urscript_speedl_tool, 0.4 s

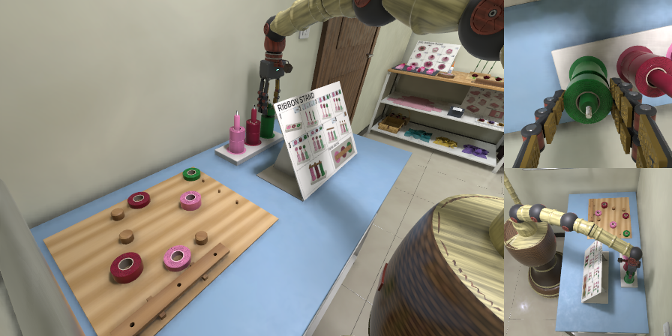R 87 333 955, 0 100 -1, -76 0 -65, 55. Base. Camera 1262, 3 55 83, 100 -5 0

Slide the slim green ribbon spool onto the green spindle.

speedl(in_tool([0.001, 0.001, 0.020, 0.00, 0.00, 0.00]), a=5)
rq_move(167)
set_base([0.000, 0.000, 0.000])
